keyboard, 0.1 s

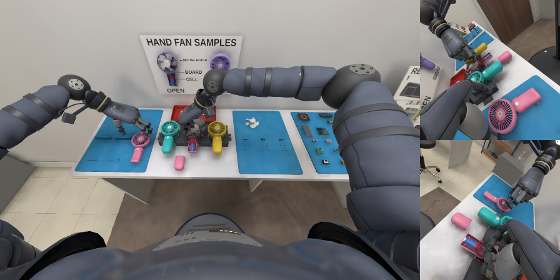R -64 440 335, 12 99 -9, -99 13 1, 5, tips 18 32 107, 18 58 108, 6 45 63, -10 43 56, -22 42 52. L -300 450 351, 0 100 -1, -100 0 2, 88, tips 15 5 124, 24 -98 125, 7 -98 126, -10 -40 66, -21 -39 60. Base. Head -2 55. Camera 522, 0 82 57, 100 0 0

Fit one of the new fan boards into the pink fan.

R> f9 x5
